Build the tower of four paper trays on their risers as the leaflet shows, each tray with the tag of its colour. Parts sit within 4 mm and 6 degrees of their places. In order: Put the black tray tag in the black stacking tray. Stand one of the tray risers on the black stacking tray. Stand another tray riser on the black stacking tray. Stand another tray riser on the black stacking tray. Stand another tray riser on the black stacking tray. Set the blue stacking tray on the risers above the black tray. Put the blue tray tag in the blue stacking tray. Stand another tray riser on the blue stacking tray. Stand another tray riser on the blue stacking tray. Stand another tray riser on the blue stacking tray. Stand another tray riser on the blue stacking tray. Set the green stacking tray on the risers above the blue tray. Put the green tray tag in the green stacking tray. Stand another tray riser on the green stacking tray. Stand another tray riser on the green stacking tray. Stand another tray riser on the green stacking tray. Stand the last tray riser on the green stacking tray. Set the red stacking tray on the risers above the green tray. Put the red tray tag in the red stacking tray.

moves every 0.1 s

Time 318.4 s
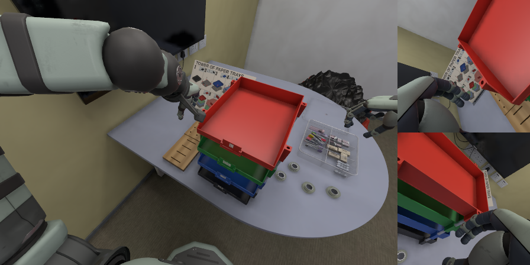C549 R606571324500600500451500587030t513518605i520561605m505561605r491534555e584507248 L492571341483597517455507411050t512492605i520430606m505429605r492466555e429511283

done
